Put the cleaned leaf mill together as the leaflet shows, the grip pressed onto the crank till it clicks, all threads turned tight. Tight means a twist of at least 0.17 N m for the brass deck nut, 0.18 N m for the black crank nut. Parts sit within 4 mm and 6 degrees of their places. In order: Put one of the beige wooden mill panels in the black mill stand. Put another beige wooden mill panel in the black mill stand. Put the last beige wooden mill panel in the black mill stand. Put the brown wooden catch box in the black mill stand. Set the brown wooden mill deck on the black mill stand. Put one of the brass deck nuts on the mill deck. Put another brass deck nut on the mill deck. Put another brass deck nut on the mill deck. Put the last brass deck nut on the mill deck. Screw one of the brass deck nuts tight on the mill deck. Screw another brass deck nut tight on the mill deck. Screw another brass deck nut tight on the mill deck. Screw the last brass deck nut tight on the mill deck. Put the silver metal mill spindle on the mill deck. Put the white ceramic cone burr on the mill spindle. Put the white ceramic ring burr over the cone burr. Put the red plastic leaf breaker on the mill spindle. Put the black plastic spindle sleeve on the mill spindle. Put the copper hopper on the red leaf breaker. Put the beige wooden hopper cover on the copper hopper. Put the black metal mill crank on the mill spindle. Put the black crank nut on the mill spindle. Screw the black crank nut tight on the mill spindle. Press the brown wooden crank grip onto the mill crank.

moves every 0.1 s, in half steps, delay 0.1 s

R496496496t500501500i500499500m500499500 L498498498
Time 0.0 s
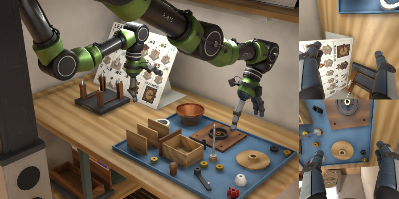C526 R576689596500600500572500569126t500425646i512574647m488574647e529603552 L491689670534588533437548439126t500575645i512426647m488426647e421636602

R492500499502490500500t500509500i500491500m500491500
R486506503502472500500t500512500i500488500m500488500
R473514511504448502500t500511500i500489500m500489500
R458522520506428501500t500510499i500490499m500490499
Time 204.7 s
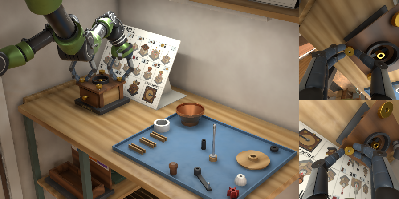C526 R463690698485599496403485479016t500482645i512515646m488516646e435628612 L424690698485599496596515521015t500519644i512486645m488486645e352648639

R500498498502478498500t500502499i500500499m500499500 L502498498502476498500t500490497i500507498m500506498
R500500496500552500500t500506498i500498499m500495499 L500500496502552500500t500491497i500507498m500506498
R497500494500612500500t500508497i500496498m500494498 L497502494500610500500t500493498i500506499m500505499
R499500494500646500500i500496499m500494498 L497502494500646500500t500496499i500504499m500502500
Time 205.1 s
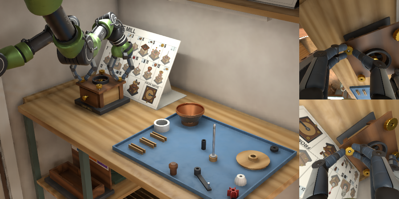C526 R463690698485599498402485486014t500483644i512513645m488516646e435627612 L424690698485599498598515515011t500516643i512487645m488489644e352648639

R499500494500658498500t500507498m500494498 L497502494498660498500i500503499m500501500
R497500492498660498500t500503500i500500501m500498500 L497502494498662498500
R497500492498636496500t500501500m500499500 L497502494498638496500t500498500i500501500
R497500494496594498500t500500499i500499500m500501500 L498502496498596498500t500499500i500501500m500501500
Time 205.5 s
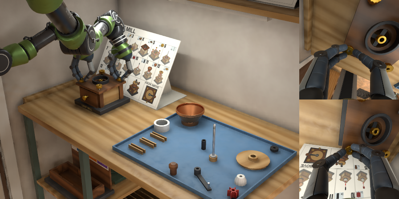C526 R463690698489599510427485567013t500484644i512513645m488515645e437621620 L424690697489599510573515434012t500517644i512487645m488489645e356647643

R500500496498524498500t500499499i500501499 L500502498498526498500t500501500i500499500m500499500
R502500500498448500500t500498500i500503500m500502500 L500502500498450500500t500503500i500497500m500497500
R502500500500390500500t500497500i500504500m500503500 L502502500498392500500t500503500i500496500m500495500
R502500500500356500500 L502500500500358500500t500503499i500496500
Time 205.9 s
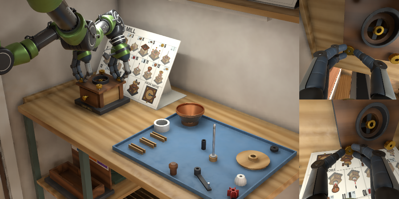C526 R463690698488599508419485556018t500481644i512515645m488517645e436621619 L424690698487599508582515444018t500521644i512485645m488486645e355647643

R502498500500344498500t500498501i500502501m500501500 L502498500502344498500t500497500i500501500m500500501
R502496500500340498500t500504500i500498501m500496500 L502496500502342498500t500491498i500506499m500505500
R502496500502366498500t500505499i500497500 L502496500502366496500t500488497i500510498m500509498
R502498498502408498500t500506498i500496499m500495499 L502498500502408496500
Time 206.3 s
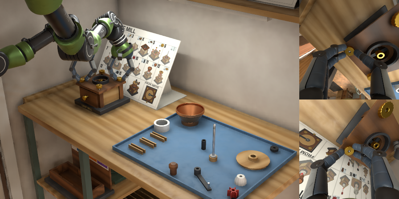C526 R463690698485599496404485479017t500481644i512515646m488516646e435628612 L424690698485599496596515521014t500518644i512487645m488487645e352648639

R502498498502478498500t500506498i500495499m500495499 L500498498502476498500t500490497m500507498
R500500496502552498500t500505499i500497499 L500500496502552500500i500507498
R499500492500612500500t500501501i500500501m500498500 L499500494500612500500t500493498i500505499m500505499
R499500492500644500500 L499502494500646500500t500497499i500502499m500501500
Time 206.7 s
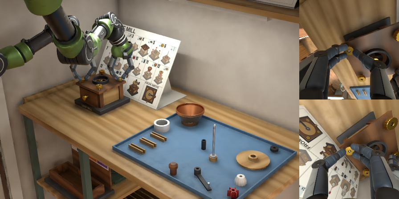C526 R463690698485599498402485486013t500483644i512512645m488514645e435627612 L424690698485599498598515515011t500517644i512488645m488489645e352648639

R499500492500658498500 L499502494498658498500
R497500492498660498500t500504499i500499500m500497499 L497502494498662498500t500497499i500501500m500499500
R499500494498634496500 L499500494498636498500
R501498494496588498500m500496499 L500500496498592498500
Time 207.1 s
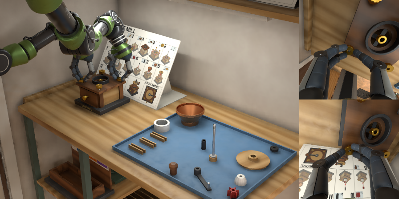C526 R463690698488599510423485562015t500482645i512513646m488515646e437621620 L424690697488599510578515439013t500518644i512487646m488488645e356647643

Rt500505498i500498499m500496499
R502498496498518500500m500495499 Li500503499
Lt500497500m500500501
Rt500504499i500497499m500494498 L500502498
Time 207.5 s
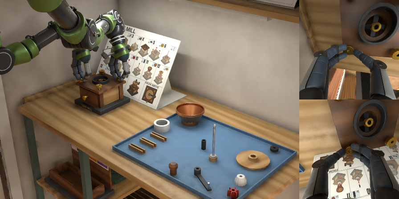C526 R463690697491599510436486576014t500484644i512513645m488516646e437618622 L424690697491599511564515425014t500518644i512486646m488488645e357647645

Rt500502500i500498500m500495499
hold
R502502498495500494500t500501500i500499500m500497499 L500504500493500495500t500498499i500502499
R500506500487500487500t500500499i500500499m500500499 L498508500487500487500t500500499i500501500
R500508500483498486500t500499500i500502500m500501500 L498508502483498486500t500502500i500499500m500498500
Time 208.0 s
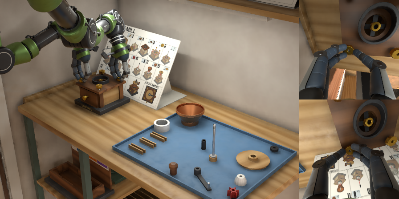C526 R463690697493599508436489576015t500483644i512513646m488517646e437617623 L424690697493599509564511424014t500519645i512486646m488488645e357647645

R500508500487494489500t500497500i500503500m500503500 L498508500487496489500t500503500i500497500m500497500
R502506500493472493500t500496500i500505501m500504500 L502508500491474493500t500504500i500496500m500495500
R502506500498434496500t500496500 L504504500498436496500t500505500i500493500m500492501
R504500498500420498500t500502500i500499500m500497499 L504500498500422498500t500495499i500504499m500503500
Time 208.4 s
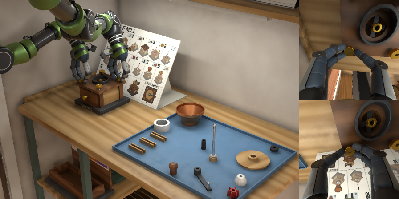C526 R463691698497600502427496568023t500479644i512518646m488520646e436614626 L424691698497600502573504432024t500523645i512481646m488483645e355647645

R499496494500436500500t500512496i500490497m500489497 L499496494500438500500t500487496i500511497m500510498
Rt500520492i500483494m500483494 Lt500480493i500518495m500517495
Rt500519491i500483493m500484494 Lt500481492i500516494m500518493
R500498496500498500500t500517492i500485494m500484494 L500498498500498500500m500515494
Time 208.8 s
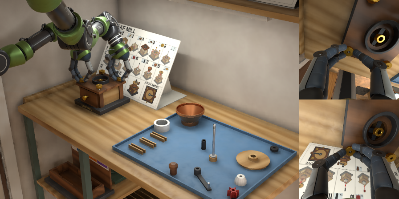C526 R463691698496600501411496546013t500485643i512515645m488516645e434619621 L424691698496600501589504454013t500517643i512487645m488487646e353648642

Rt500517493 Lt500481492i500515494m500515494
R499496494502526498500 L500498496502526500500
R499496494500568500500t500514494i500487495m500487495 L500498496502568500500t500482492
R499496494500582500500t500507497i500494498m500493498 L500498496500582498500t500491496i500508497m500508497
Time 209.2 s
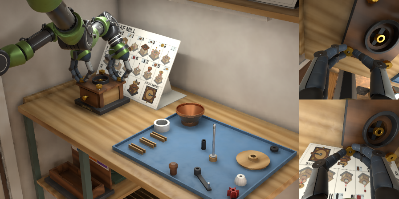C526 R463691698497600502417496556013t500485643i512514645m488516645e435618623 L424691698496600502583504444013t500516643i512487645m488487646e354648643

R500496496500564500500t500500499i500501500m500499500 L500498496500564498500t500501500i500501500m500499500
R500496496500532498500t500499500i500502500m500501500 L500498498498532498500t500502500i500499500m500498500
R500496496500508498500t500498500i500503500m500502500 L500498498500510500500t500502500i500498500m500497500
R502498496500478500500t500498500i500502500m500502500 L502498498500478500500t500503500i500497499m500496500
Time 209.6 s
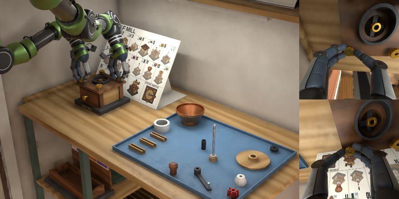C526 R463691698498600503435497576018t500482643i512517645m488518646e436612627 L424691698498600503565503424018t500520644i512484646m488484646e356647645

R502498498500436500500 L502498498500436502500
R502498496500422500500t500500501i500498500m500497500 L502498498500422500500t500496500i500505499m500505499
R499498494500436500500t500505500i500494499m500494499 L500498496500436500500t500487496i500512497m500512496
R499496494t500510497i500491497m500490497 Lt500480492i500517494m500518493
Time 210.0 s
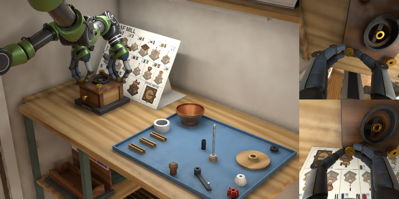C526 R463691698497600502414496551018t500482644i512517646m488517646e434619622 L424691698496600502586504449015t500518643i512486645m488485645e353648642

Rt500512496i500490497m500489496 Li500515494m500515494
R500498496500498500500t500513495i500489496m500488495 L500498496500498500500t500482492i500515494m500515494
Rt500514494i500488496m500486495 Lt500483493
R499498494500526500500t500516493i500486495m500485494 L500498496500526500500
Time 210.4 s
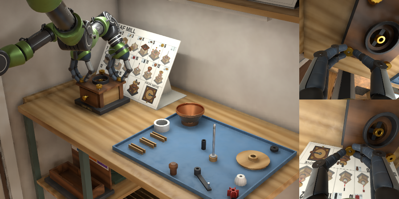C526 R463691698497600501411496546014t500485643i512515645m488516646e434620621 L424691698496600501589504454013t500517643i512487645m488487645e352648642

R499498494500566500500 L500498496500566500500
R499498494500582500500 L500498496500582498500
R499496494500566498500t500513494i500490496m500487495 L500498496500566498500
Rt500510496i500493497m500490496 Li500516494m500513496
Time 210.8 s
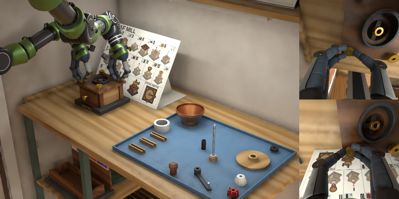C526 R463691698497600503431496573013t500485643i512514645m488516646e436613627 L424691697497600503569504427013t500517643i512487645m488488645e356647645

Rt500512494i500491496m500488495
Rt500515493i500490496m500485494
Rt500516493i500489496
Rm500484494
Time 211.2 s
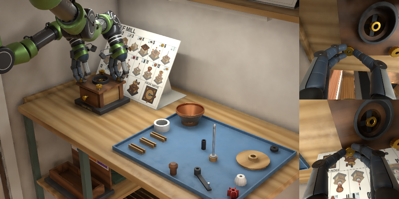C526 R463691698498600502436497577013t500485643i512513645m488516646e436611628 L424691697498600503564503423013t500517643i512486646m488488646e356647646

Rt500508497i500494498m500492497 L502496496504502504500t500491497i500509497m500506498
Rt500499500i500499500m500499500 L504494496513504511500t500499500i500501500m500501500
Rt500498500i500501500m500501500 L504492496517478514500t500501500i500499500m500499500
Rt500498500i500503500m500503500 L504494498513430515500t500503500i500498500m500497500
Rt500498500i500503500 L504496500507384509500t500503499i500497499m500497499
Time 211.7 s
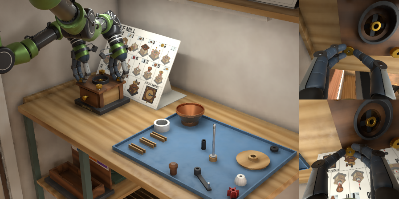C526 R463691698498600502436497577017t500482643i512515645m488518646e436611628 L424691697492599508567511427017t500519644i512484646m488486646e356647644

L502498500502354504500
Rt500500499i500501499m500501500 L502498500502342500500t500501501i500502500m500502500
Rt500501500i500500499 L500498500502342498500t500495500i500506499m500506499
L502496500502366496500t500490499i500510498m500509498
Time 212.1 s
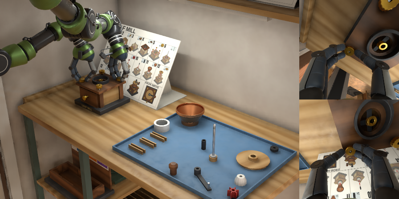C526 R463691698498600502436497577021t500481643i512518645m488520646e436611628 L424691698484599501598516492020t500521643i512484646m488485646e353648640

L504496500502410496500t500490497i500509497m500509497
Ri500499500 L502498498502478498500t500491497
L502500496502552500500t500492498i500505499
L499502492500610500500i500505499
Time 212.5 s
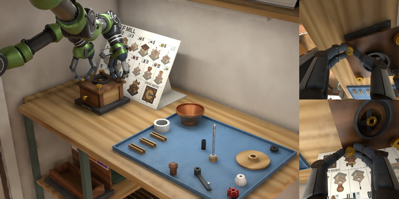C526 R463691698498600502436497577020t500482643i512518645m488520646e436611628 L424690698487599495593514534013t500518643i512488645m488488645e351648639

L499502492500646500500t500494499m500506499
Ri500498500 L499502492498660498500t500498500i500502500m500503500
L497504494498664498500t500497499i500502499
Ri500498499 L498504496498638498500t500498499i500502499m500501499
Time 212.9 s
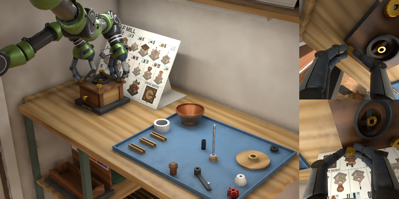C526 R463691698498600503436497577020t500482643i512518645m488520646e436611628 L424690697485599505592516465012t500518644i512487646m488490645e355648642

Ri500498499 L502502498498596496500t500499499i500502499m500498500
Ri500498499 L504502502498528498500t500501500i500501500m500495501
L506502503500452498500t500502500i500501499m500493501
L504502504500392500500t500503500i500499499m500493501
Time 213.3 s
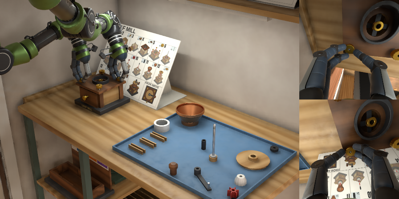C526 R463691698498600502436497577019t500482643i512517645m488520646e436611628 L424690697490599511568515429014t500519644i512485646m488490644e356647644

L502500500500356498500t500503500i500497500m500495501
L502498498500344498500t500498500i500501500m500501501
L502498498502342498500t500494499i500504500m500504500
Ri500499500 L504496500502366496500i500505499m500505499
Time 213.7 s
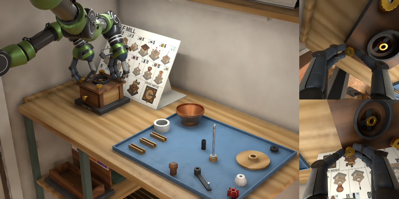C526 R463691698498600502436497577020t500482643i512517645m488520646e436611628 L424691698484599501598516492019t500521644i512485645m488486646e352648640

Ri500499500 L504498500502410496500t500494499i500504499m500504499
Ri500499500 L502498498502478498500t500494499i500504499m500505499
L502500496500552500500t500494498m500506498
Ri500499500 L501500494500610500500t500493498i500505499m500508498
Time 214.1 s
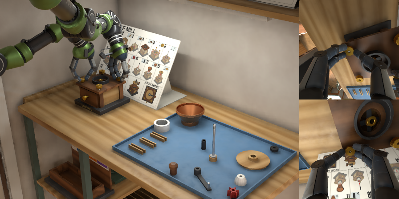C526 R463691698498600502436497577020t500482643i512517645m488520646e436611628 L424690698487599495593514534015t500519644i512487645m488486646e351648639

L501500492500644500500t500492497i500506498m500508497
L499500492500658498500t500491497i500506498
Ri500499500 L499500492498662498500i500506498m500505498
L500500496498636496500t500490497i500508498
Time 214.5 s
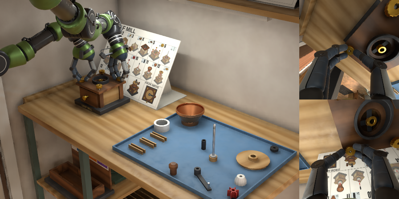C526 R463691698498600503436497577020t500482643i512518645m488520646e436611628 L424690697485599506592516465012t500518644i512487646m488491645e354648642

L502500500498590496500i500511497m500502500
Ri500499499 Lt500497500i500509497m500497502
Lt500500501i500509497m500493502
L504502504500508500500
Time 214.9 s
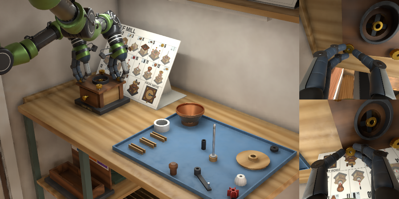C526 R463691697498600503436497577020t500482643i512517645m488520646e436611628 L423690696491599510565514426010t500517644i512485646m488494644e356647644

Ri500501500
L506502503t500498499m500492503
hold
Lm500491504
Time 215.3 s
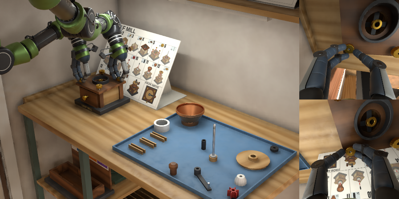C526 R463691697498600503436497577020t500482643i512518645m488520646e436611628 L423690696490599510564514424011t500518644i512485646m488494644e357647645

hold
R502502500
R502502502
Li500503499m500502499
Ri500499500 Li500502500m500506498
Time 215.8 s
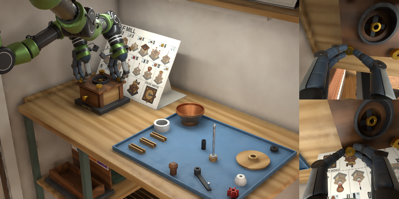C526 R463691698498600502436497577020t500482643i512518645m488520646e437610629 L424690697491599511564514424014t500518644i512489645m488485647e357647645

hold
Ri500498500
hold
L500502496498500498500t500499500i500501500m500503499
Ri500498500 L498504498491500493500m500501500
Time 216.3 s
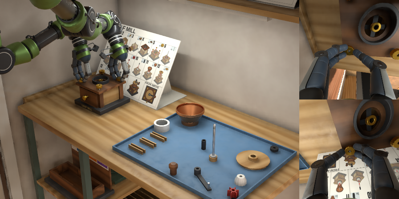C526 R463691698498600502436497577020t500482643i512518645m488520646e437610629 L424690697491599511564514424013t500518644i512488645m488486647e357647645

L498508498483498486500t500501500i500499500m500499500
Rt500500499 Lt500502500i500498500m500498500
Ri500498499 L498508498489488491500t500504500i500496500m500497500
L500504498496456496500t500504500i500496500m500496500
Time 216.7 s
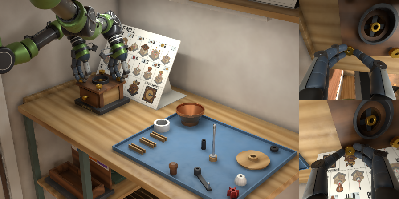C526 R463691698498600502436497577020t500482643i512518646m488520646e437610629 L424691698496600504565506424018t500520645i512485646m488484647e356647645

Ri500498499 L500500498498422498500t500498501i500498501m500501500
L500498496500426500500t500491501i500498501m500501500
L500498496500450498500t500494498i500505499m500508498
Lt500486494i500514496m500515495
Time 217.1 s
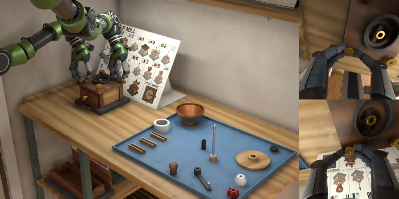C526 R463691698498600502436497577020t500482642i512518645m488520646e437610629 L424691697496600501586504449018t500518646i512482646m488484647e353648642

Lt500481489i500519492m500519492
Rt500500501i500497499 L502498498500500500500t500481491i500517493m500516493
L502498498500510500500t500480491i500517493m500517493
L502496498500546500500
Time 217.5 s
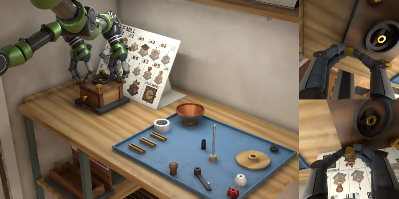C526 R463691698498600502436497577020t500481643i512517645m488520646e437610629 L424691697496600501589504454014t500517644i512485646m488487646e352648641

L500496496500580500500t500485494i500513495m500512495
L500496496500576500500t500495499i500505499m500504499
Lt500501500i500499500m500498500
L502498498500520498500t500502500i500498500m500496500
